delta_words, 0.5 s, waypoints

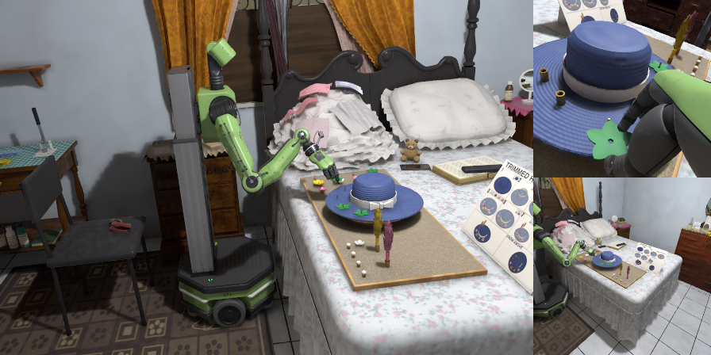R 234 746 1860, 37 92 10, 37 -4 -93, 19, tips 15 22 124, 15 68 125, 7 43 69, -10 41 61. Base. Camera 872, -3 36 93, 100 7 0

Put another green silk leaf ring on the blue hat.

R left 9 up 4 near 84 cw 20 close 15t501504500i500496499m500500500r500500500 B500500500
